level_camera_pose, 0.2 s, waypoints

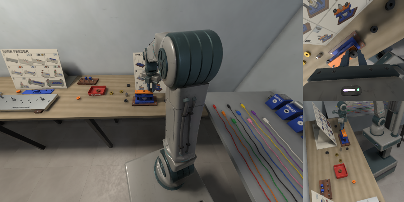R -2 438 516, 0 100 0, 86 0 -52, 24. Camera 556, 0 73 68, 100 0 0
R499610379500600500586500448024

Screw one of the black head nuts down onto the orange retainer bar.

R499610379500600500551500414000
